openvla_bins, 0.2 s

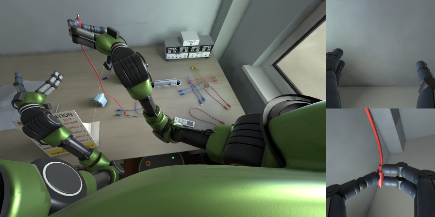R -261 -254 330, -87 -49 -9, -28 62 -73, 3, tips 0 -10 127, 12 10 131, -12 10 130. L -529 -140 462, -11 -93 34, -99 6 -16, 126, tips 0 75 146, 12 -74 147, -12 -74 147. Base. Head -12 62. Camera 1534, 0 -47 -88

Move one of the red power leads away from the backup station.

113 136 124 126 126 122 0 128 128 128 128 128 128 128 128 128 128 128 128 128 128 128 255 128 128 128 128 128 128 128 128 128 128 128 128 128 128
